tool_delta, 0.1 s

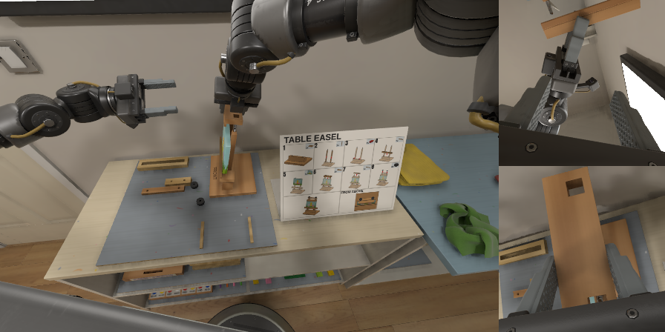R -49 294 505, -21 81 55, 98 18 11, 50. L -200 232 464, 98 1 18, -15 -50 85, 65. Camera 1379, 0 73 68, 100 0 0

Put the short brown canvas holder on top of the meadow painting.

R499500502500500500490 L500500500500500500500
